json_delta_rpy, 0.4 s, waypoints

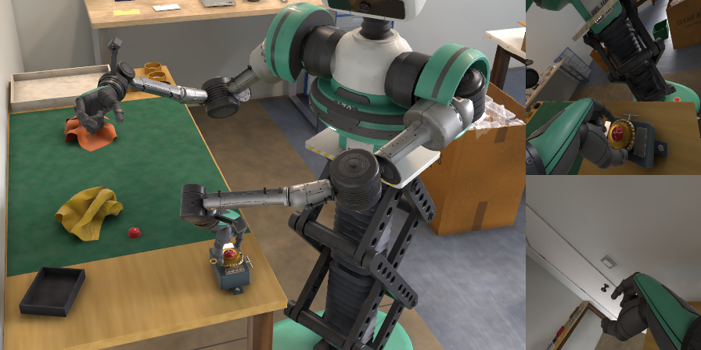R 532 -307 381, 28 96 -10, 96 -27 6, 24, tips 15 20 124, 15 74 125, 6 44 75, -10 40 66, -21 39 59. L 382 -98 65, -2 -1 -100, 98 19 -2, 38, tips 15 -11 125, 15 -83 125, 6 -44 74, -10 -40 66, -22 -39 59. Base. Camera 1186 705 983, -64 -56 -53, -67 74 2

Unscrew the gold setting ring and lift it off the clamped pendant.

{"right": {"position": {"x": -0.1, "y": 0.6, "z": 0.2}, "grip": 0.24, "thumb": {"thumb_x": -0.2, "thumb_y": 0.6, "thumb_z": 0.2}, "index": {"index_x": -0.7, "index_y": 0.1, "index_z": -0.3}, "middle": {"middle_x": 0.0, "middle_y": 0.0, "middle_z": 0.1}, "ring": {"ring_x": -0.1, "ring_y": 0.1, "ring_z": 0.1}, "little": {"little_x": 0.4, "little_y": -0.1, "little_z": 0.0}}, "left": {"position": {"x": 1.5, "y": 2.1, "z": -4.6}, "rotation": {"roll": 0.1, "pitch": -0.4, "yaw": -5.0}, "thumb": {"thumb_x": -0.2, "thumb_y": 0.7, "thumb_z": 0.0}, "index": {"index_x": 0.1, "index_y": -0.5, "index_z": 0.0}, "middle": {"middle_x": 0.0, "middle_y": 0.0, "middle_z": 0.1}, "little": {"little_x": 0.6, "little_y": -0.1, "little_z": -0.5}}, "base": {"forward": 0.1, "left": -0.1, "turn_left": 0.0}}
